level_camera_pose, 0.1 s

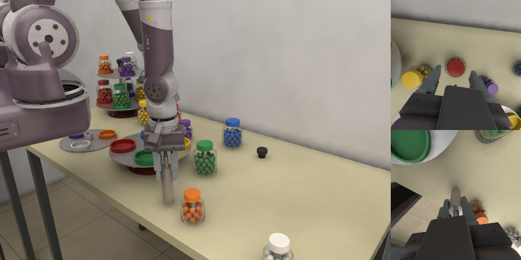R -80 408 713, 0 100 0, 100 0 5, 29. L -109 362 1233, 26 93 24, 68 0 -73, 70. Base. Camera 493, -1 38 93, 100 2 0
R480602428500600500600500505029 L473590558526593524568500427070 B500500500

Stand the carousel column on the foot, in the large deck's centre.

R480597429500600500600500505019
